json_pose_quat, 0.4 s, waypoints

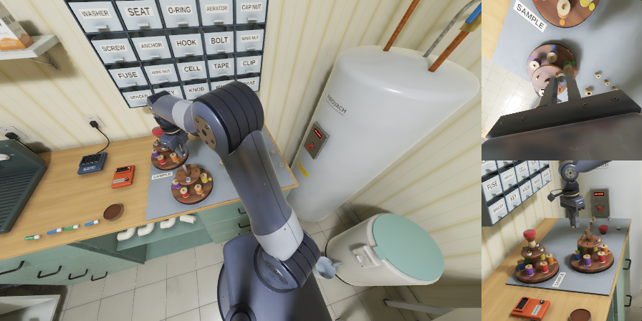R 510 291 192, 0 0 -100, 84 -55 0, 20. Base. Camera 23 146 700, 61 -13 -78, -20 -98 1
{"arm": {"position": [0.510, 0.291, 0.192], "rotation": [0.002, 0.879, 0.477, 0.000], "gripper": 0.020}, "base": [0.000, 0.000, 0.000]}

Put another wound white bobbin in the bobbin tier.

{"arm": {"position": [0.455, 0.324, 0.166], "rotation": [-0.001, 0.852, 0.523, 0.004], "gripper": 0.000}, "base": [0.000, 0.000, 0.001]}
